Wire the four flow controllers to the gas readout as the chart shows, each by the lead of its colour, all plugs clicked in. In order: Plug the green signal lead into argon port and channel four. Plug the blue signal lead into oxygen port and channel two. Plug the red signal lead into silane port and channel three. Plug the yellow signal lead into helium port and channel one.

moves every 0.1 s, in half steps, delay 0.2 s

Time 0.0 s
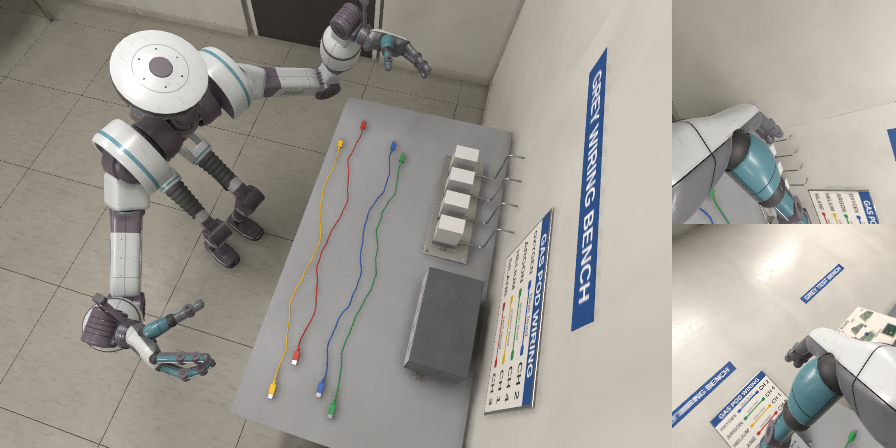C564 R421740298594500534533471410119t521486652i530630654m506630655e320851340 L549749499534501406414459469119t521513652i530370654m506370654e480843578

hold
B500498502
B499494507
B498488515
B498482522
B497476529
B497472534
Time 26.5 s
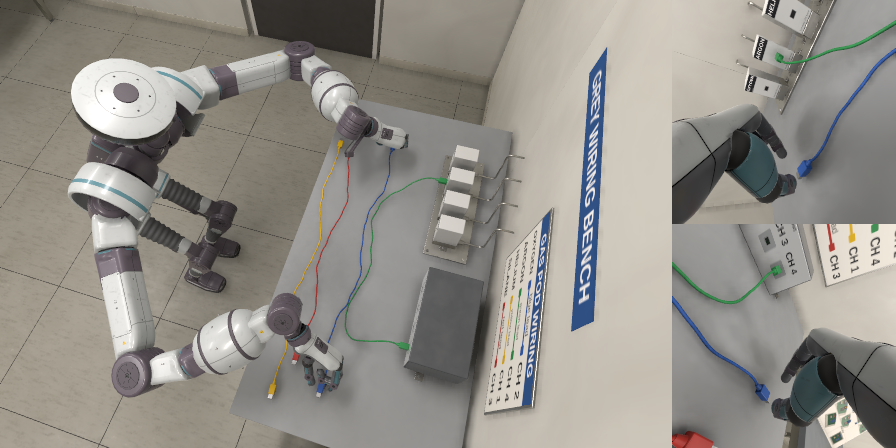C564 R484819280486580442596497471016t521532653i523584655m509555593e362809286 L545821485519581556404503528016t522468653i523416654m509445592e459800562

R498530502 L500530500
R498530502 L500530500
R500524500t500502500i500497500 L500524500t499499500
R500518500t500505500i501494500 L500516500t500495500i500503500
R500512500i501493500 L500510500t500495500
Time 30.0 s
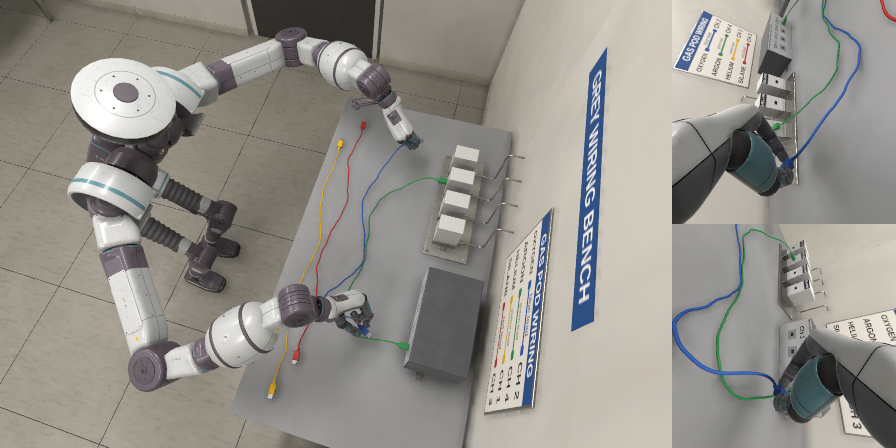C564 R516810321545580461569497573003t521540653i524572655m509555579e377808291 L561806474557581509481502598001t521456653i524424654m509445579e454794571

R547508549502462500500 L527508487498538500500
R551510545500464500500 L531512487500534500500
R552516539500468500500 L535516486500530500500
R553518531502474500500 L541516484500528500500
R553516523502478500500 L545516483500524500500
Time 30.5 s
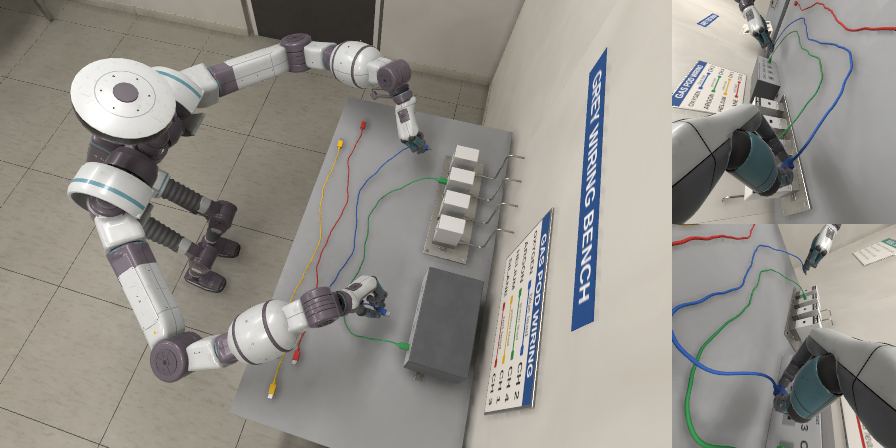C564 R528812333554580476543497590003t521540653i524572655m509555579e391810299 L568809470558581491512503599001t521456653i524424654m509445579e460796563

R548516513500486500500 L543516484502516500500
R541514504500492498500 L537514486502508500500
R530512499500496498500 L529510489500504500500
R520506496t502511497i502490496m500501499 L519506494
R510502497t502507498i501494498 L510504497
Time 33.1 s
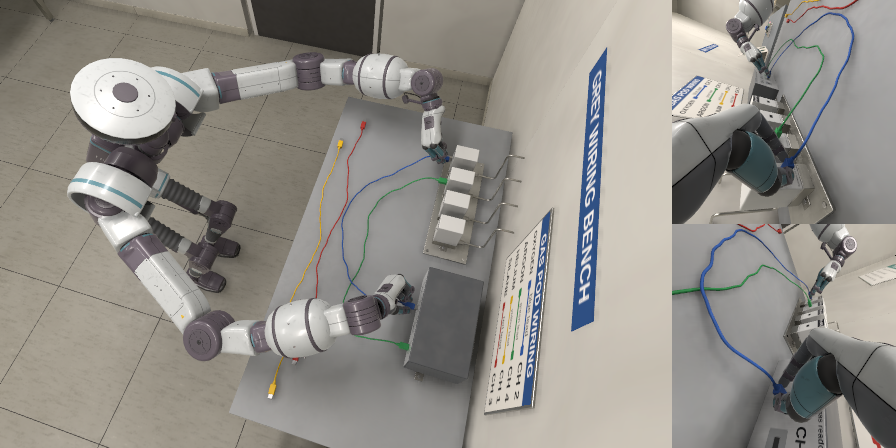C564 R546817336556581485530497595004t523539653i524572655m509556579e407807310 L585814464554581479527507596002t523456652i524424654m509444579e469796545

Rt500514496i502486495 L504502500t501485496i502515495
R506504499t502521493i504479492 L506502499t502480493i503520493
R510504497498500500500t502522493i504478492 L510502499t502479493i503521493
R512504497 L512504497502502500500
R514506497498498500500i503478491 L514506497
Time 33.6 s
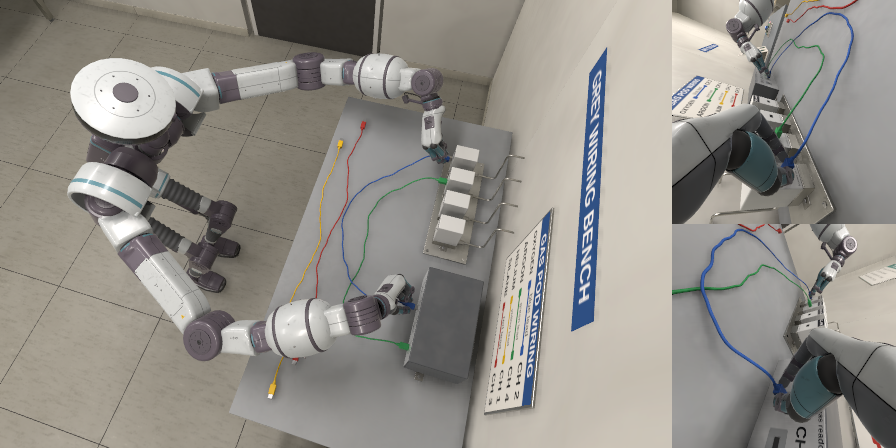C564 R547817336556581485530497595003t523541653i525572655m509556579e407807311 L585813464554581479527507596001t522456653i524425654m509444579e470796544

R514506497 L514506497502502498500i504521492
R514506497 L514506497
R516510496 L516510496
R517512494 L518510496
R519512492 L519510494
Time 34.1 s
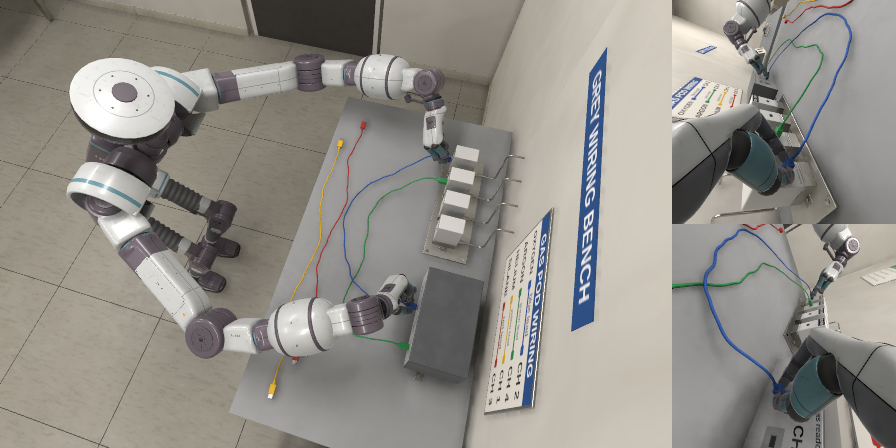C564 R548816336556581485529498596003t524540653i524571655m509556578e409807312 L587813463555581479528505596001t523456653i525425654m509444579e471795541

R519512492 L521512494
R517510494 L519512494
R517510494 L518510496
hold
hold
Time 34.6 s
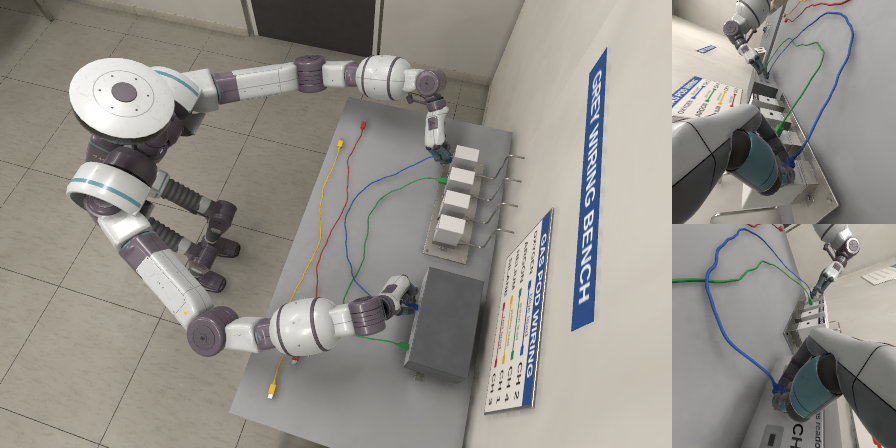C564 R549817335556581485529498596003t525540653i525571654m509556578e410806313 L588813463555581479529505596001t524456653i525425654m509444579e471795539

hold
R510508497 L510508499
R504506500 L504506500
R500504500 L500502500
R498500500t500517495i503483494 L498500500t500484495i502516495
Rt500506498i501494498 Lt500494499i500505499
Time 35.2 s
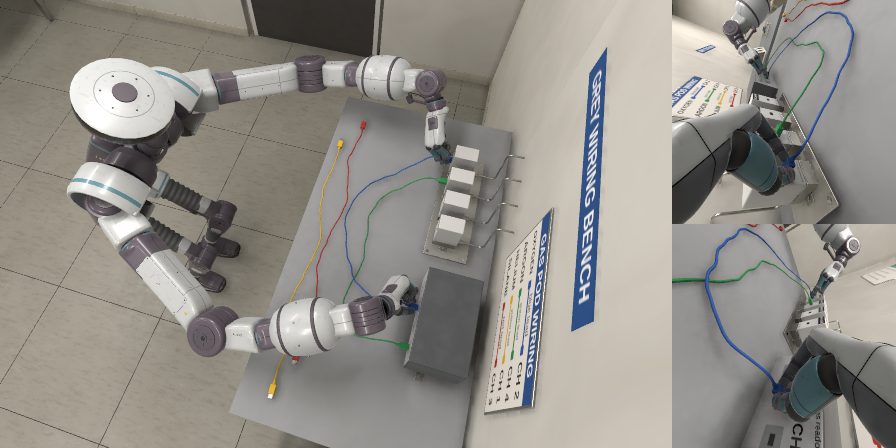C564 R549817335556581485529498596003t524540653i524571655m509556578e410806312 L588813463555581480528505596001t524456653i525425654m509444579e471795541

R502500500t501500500i500500499 L502498500t501500500i501500500
Rt501499500i500501500 L504500500t501501500i500500499
Li500500499
Rt500499500i500501500 Lt500501500i500500499
Rt500498500i500502500 Lt500503499i500498500
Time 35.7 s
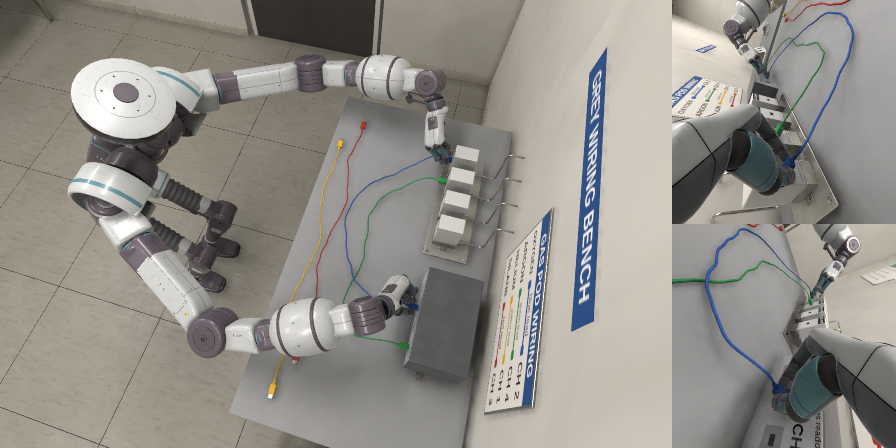C564 R549817335556581485529498596006t524538653i524574655m509556578e410806312 L588813463555581479528505596004t524458653i525423654m509444579e471795541

Rt499493500i499509500m500498503 Lt499509500i499493501m500501504
Rt498492500i498510500m500500505 Lt498509500i498491501m500502508
Rt498495500m500499510 Li498495500m500502509
Rt498500500i499503500m500499509 Li499500500m499500508
Rm499499507 L498498500t499501500m499500506
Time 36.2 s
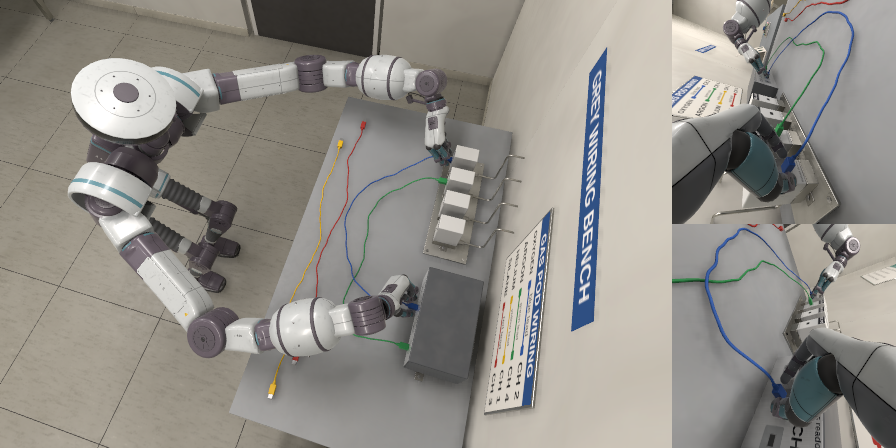C564 R549817335556581485529498596018t523530653i523583655m509555584e410806312 L588813463555581479528505596016t523467653i523414655m509446586e471795541

R492492501 L490492503m500500503
R480484502500502500500m500500503 L479484508500498500500m500500502
R462476500500508500500 L461474516500490502500
R447472497500516500500 L448468525500482502500
R435470491500524500500 L441470530500474500500e459492587
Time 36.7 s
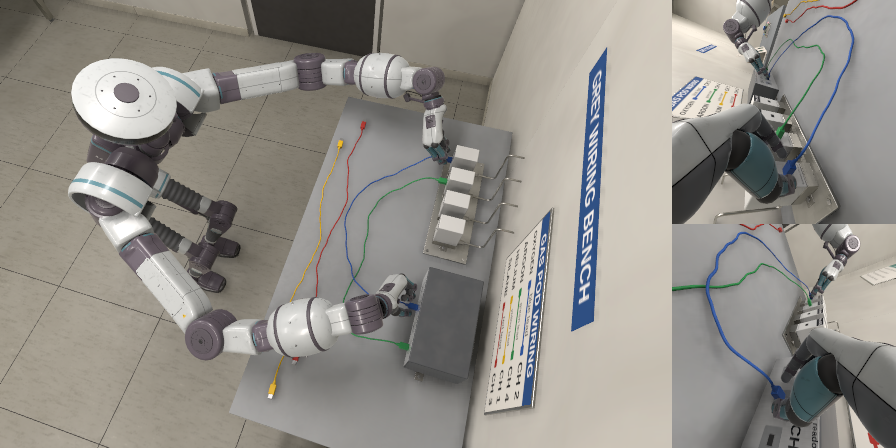C564 R544813335555581482533498594017t522532653i523584655m509554593e406807309 L582809465555582483523505597016t522468653i523416655m508446592e469795547

R430474485502530500500e432494449 L437474535500468500500
R431480479502532502500 L439480534498466502500
R433486477502532502500 L443484534498466502500
R437494476500534500500 L449490531500464502500
R441494476500534500500 L451490531500464502500
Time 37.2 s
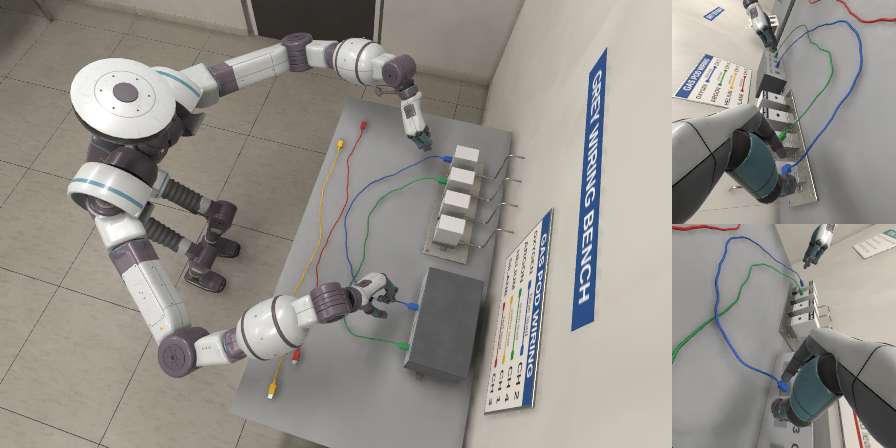C564 R525807330548582468559498581017t522532653i523584655m509554593e389806297 L566803475558582500492505600016t522468653i523416655m508446592e457792568

R441492474502534500500 L451492531498464502500
R441494474502534502500 L451494533498464502500
R439498474500534502500 L449498533500464502500
R439500474500536502500 L451502533500464502500
R439502472500536500500 L451506533500464502500
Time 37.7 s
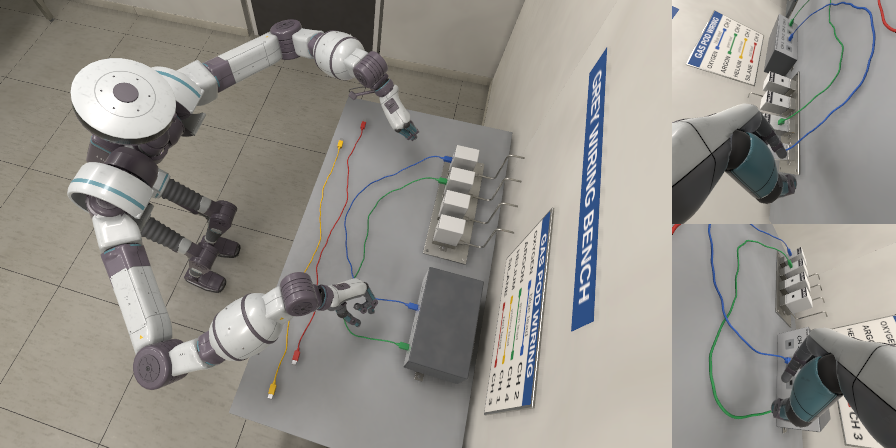C564 R510806323537582456580497560017t522532653i523584655m509554593e375805290 L554801484554582517462505592016t522468653i523416655m508446592e447790580

R439502472500534500500 L451508533500464502500
R439504472500534502500 L449512535502464502500e476490525
R439506472500534502500 L449514535502464502500
R437508470500536502500e462488486 L449518535500462502500
R437510470500536502500 L449524535500462502500
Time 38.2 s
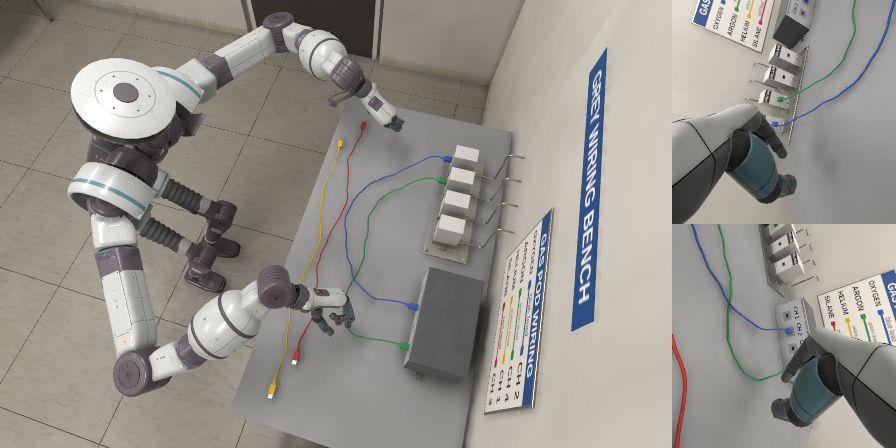C564 R490807314519582447596496528017t522532653i523584655m509554593e364804285 L539804495543583536431505572016t522468653i523416655m508446592e440788587

R439512470500534502500 L449526535502464502500
R439516470500534502500 L449528535502464502500
R443516472500534502500 L453530533500464502500
R449518475498532502500 L459532530500466502500
R458520480498528502500 L466532526502470504500
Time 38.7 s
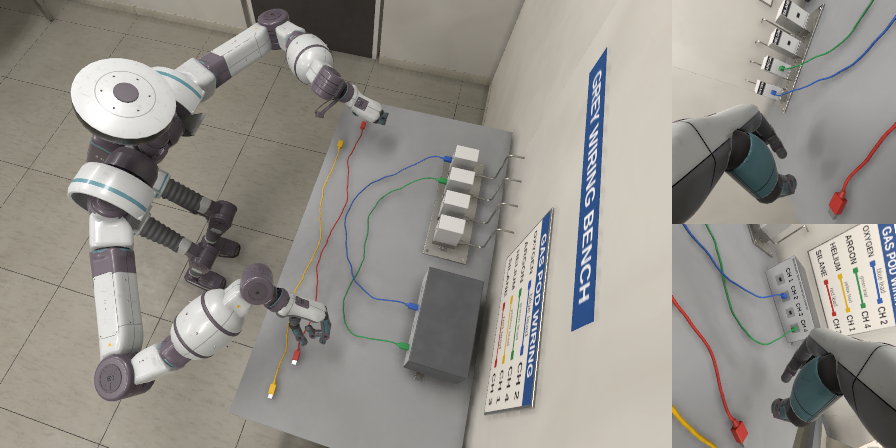C564 R475811306503583444600496500017t522532653i523584655m509554593e354802282 L526811504530583546413505548016t522468653i523416655m508446592e436789591

R466522483500524502500 L474530521502474504500
R477522488500518502500 L479528514502478502500e506502495
R483520492500516502500 L485526508502482502500
R489518495500512500500 L492522505500488502500
R496516498500508500500 L498518502500492502500
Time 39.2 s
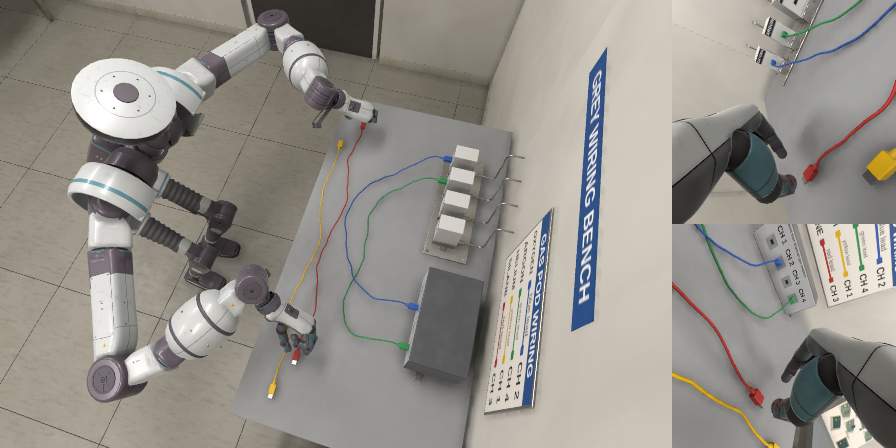C564 R465817302490583445597497478017t522532653i523584655m509554593e350803282 L518819510517583553404503526016t522468653i523416655m508446592e436790591

R500510500 L500510502
hold
hold
hold
R498508500 L500508500
R498518500 L500516500
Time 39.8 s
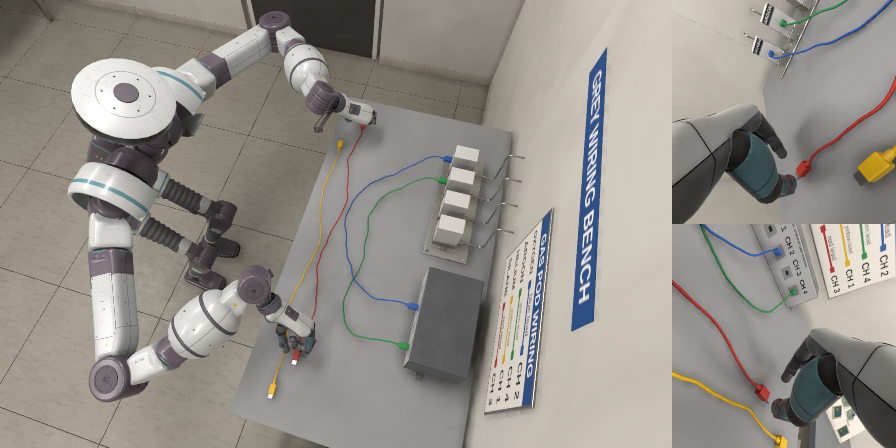C564 R465818302489583445597497475017t522532653i523584655m509554593e351804282 L518821510515583553403503524016t522468653i523416655m508446592e436791590

R498526500e492500499 L500524500
R500530502498500500500e492502499 L500528500
R500530502 L500528500
R500526502t500502500i500498500 L500522500t500499500i500502500
R498518500t500505500i501495500 L500516500t499496500i500505500
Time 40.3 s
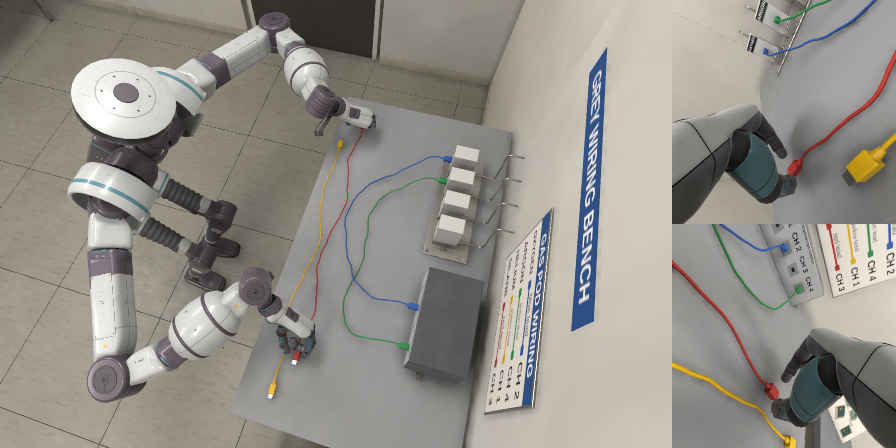C564 R465825302489582444597497475016t522532653i523584655m509554593e349805282 L518828510515583553403503524016t522468653i523416655m508446592e436793591

R498510500 L500510500i500505500
R500506500t500504500i501495500 L500506500t500496500i501505500
Rt499504500i500495500 Lt500496500i501505500m500500501
Rt499504500i500495500 Li500505500
Rt500504500i500495500 Lt500496500i500505500
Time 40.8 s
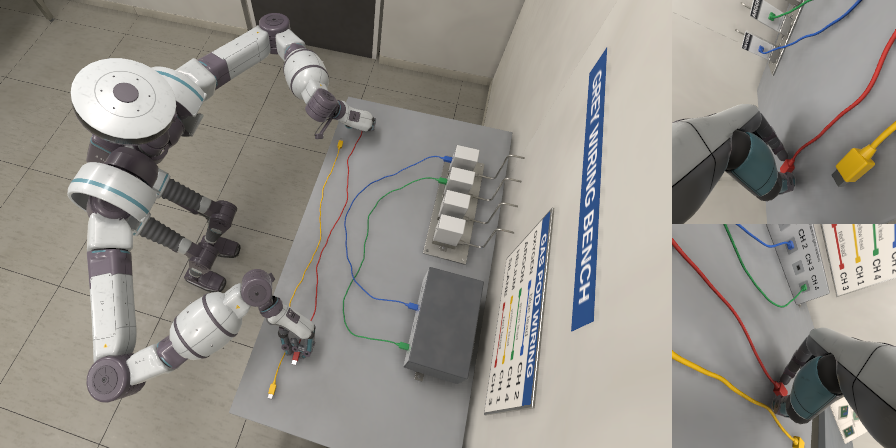C564 R465828302489582444597497476007t521538653i524577655m509554593e348806282 L518829510515583553403503524008t521463653i524423655m508446592e435794591

Rt500505500i500495500 Lt500496500i500506500
Rt501503499i501497499 Lt500501500i500502500
Rt501508497i501492497m500500497 Lt501496499i501506498m500500499
Rt501513495i502487495m500499496 Lt501490497i502510496m500501496
Rt501513496m500499496 Lt501492498i501507498
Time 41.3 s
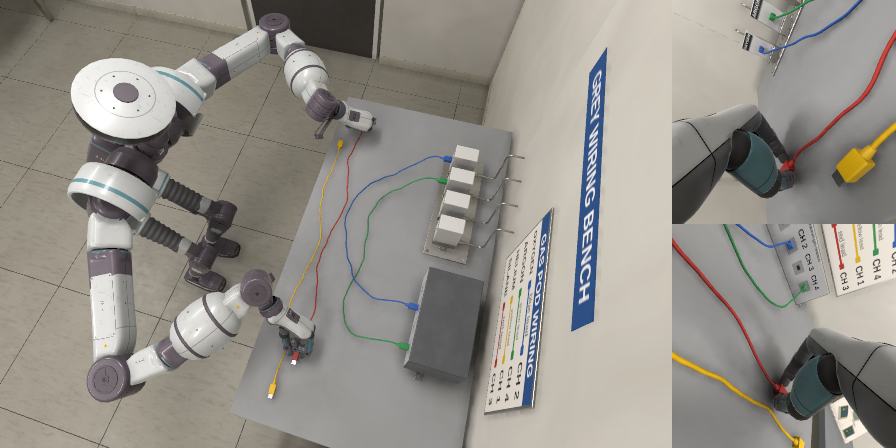C564 R465828302489582444597497476003t521541653i524574655m509554592e348806282 L518829510515583553403503524005t521461653i524427655m508446593e435794591

Rt501513496i502487496m500500496 Lt501494498i501505498m500500496
Rm500500496 Lm500500496
R502494500500498500500t502513497m500500496 L500496498500502500500m500500496
R504486502500496500500m500500496 L501486494500504500500t501495499m500500496
R508474503500494500500 L504474483500506500500
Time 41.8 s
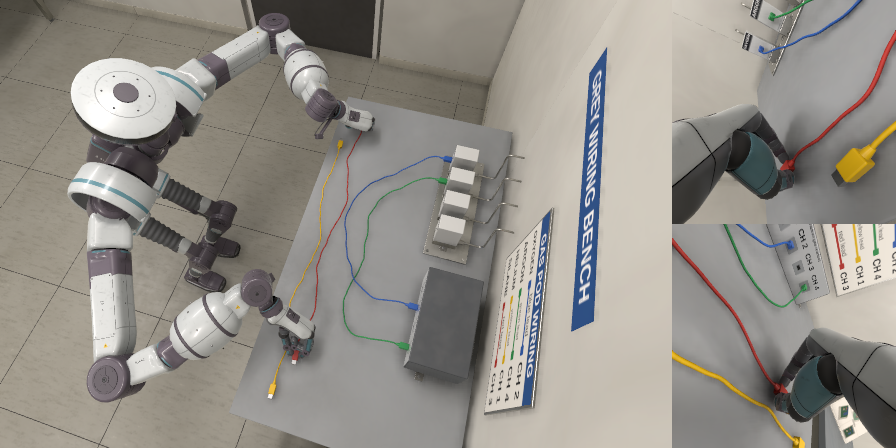C564 R465827302489582444597497476001t521541653i524573655m509553585e348806282 L518829510516583553403503525003t521460653i524427654m508446586e435794591

R515466507500488500500m500500496 L507466473500512500500m500500496
R523464510502482500500 L510460459500518500500
R527466511502476500500 L513460446500526500500
R533468513500472500500m500502498 L517462436500530500500t501494499m500498498e526488479
R538472514500470500500 L519464430498534500500t501493499e526490477
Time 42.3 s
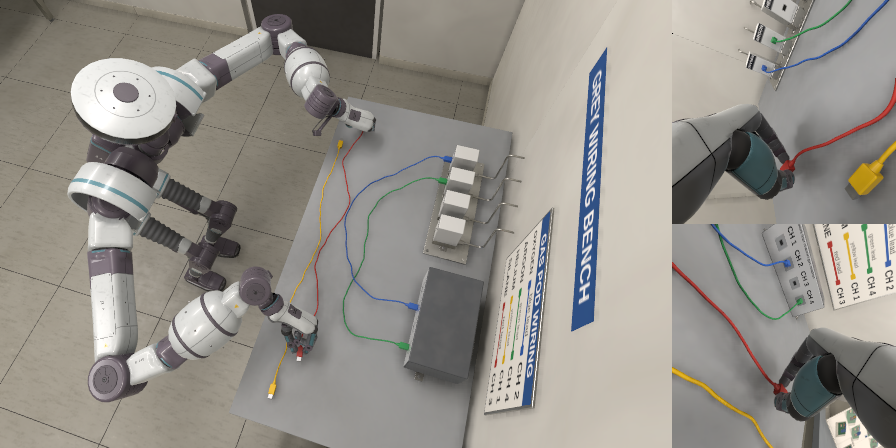C564 R470819304496583444599497489001t521542653i524573655m509553580e350804282 L520820501523583551407503538003t521461653i524427654m509446581e440793587

R540478516500466500500 L520468425498536500500t501492498i501507498e527496473
R542480514502466498500 L521474427500538500500t501491498i501508498m500500499
R542482514502466498500 L520476425500538500500t501489497i501510497m500500499
R542486514502464500500 L520478425498536500500t502488497i502511497
R544488516500464500500e508494499 L522482425498536500500t502487496i502513496
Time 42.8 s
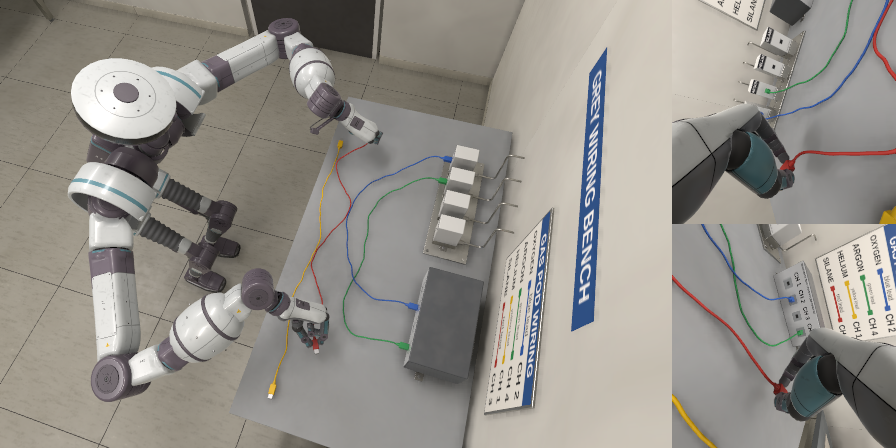C564 R482812309515582445597497523002t521542653i524573655m509556579e353803282 L527811478539583539427502568003t521460653i524427655m509444579e447791580

R544490516502464498500 L522484423498538500500
R544492516502466498500 L522486423498538500500
R546494515502466500500 L524488421498538500500e528498463
R548496515500464500500 L526490419498538500500
R548496515500464498500 L526494417498536498500
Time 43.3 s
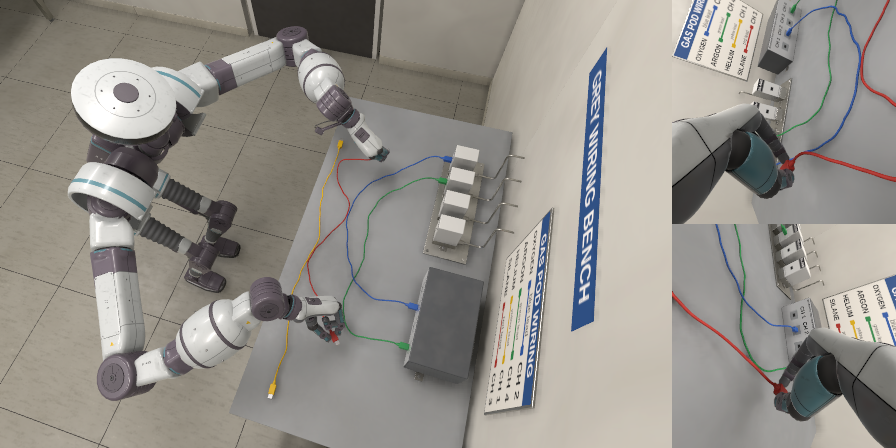C564 R495810314531583453585498553002t521542653i524573655m509556579e359802284 L534807457550584523454502589003t521459653i524428655m509444579e456792570

R548500515502466498500 L526498417500536498500
R550502515502466500500 L527498415500538500500
R552504517500466500500 L529500413498538500500
R552506517500466500500t503513496 L529504413498538500500e532504438
R554508516502466500500 L531508410498536500500e533504430
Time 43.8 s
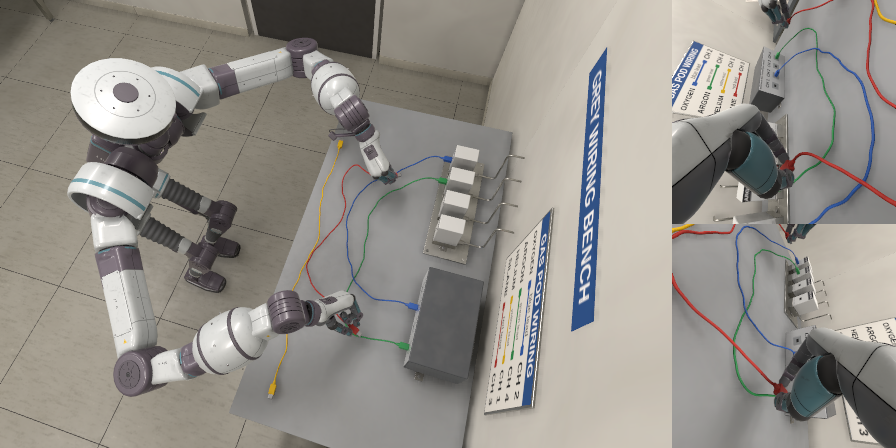C564 R508810318544583465566497575002t521542653i524573655m509556579e369804287 L540807435554584507484502599003t521459653i524428655m509444579e465793555

R556508514502466500500 L535510410498536500500e532506424
R560512512500468500500 L537514414500534500500
R561514510500472500500 L538512422500530498500
R559514508500476498500 L539512432498524498500
R555514502500480498500 L539514446498520500500
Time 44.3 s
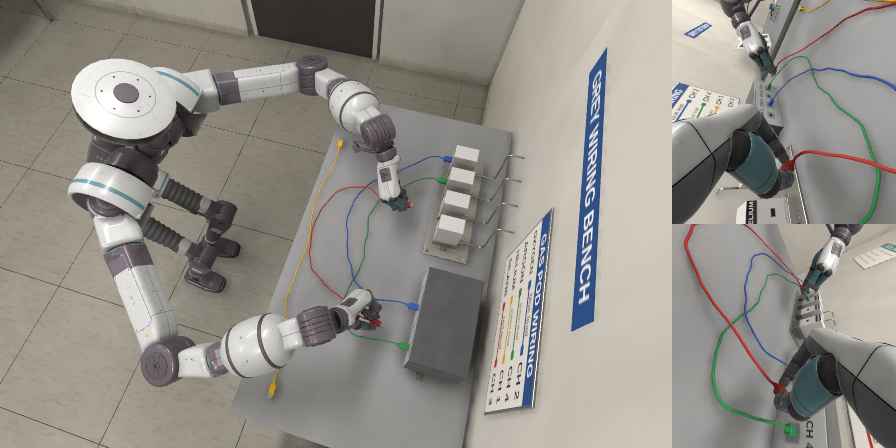C564 R524813323552583480540497592002t521542653i524573655m509556579e385807295 L550809411554584489516502599003t521459653i524428655m509444579e474795534

R550514499500486500500 L538514458500514500500
R542514496498492500500e541488524 L535512470500508498500
R532512495 L528510481500504498500
R522506496 L521508490
R512504497500500500500 L514506495t503490497i502510496
